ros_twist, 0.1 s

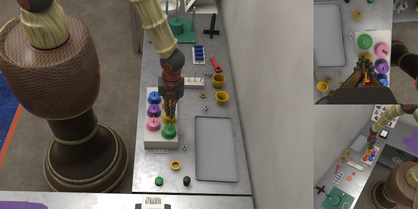R 512 -233 120, 0 0 -100, -100 3 0, 1. Camera 474 -974 1093, -1 62 -78, 100 1 0

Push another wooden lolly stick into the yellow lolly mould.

twist: {linear: {x: 0.003, y: -0.002, z: 0.009}, angular: {x: 0.00, y: 0.03, z: 0.00}}
gripper: {position: 0.016}
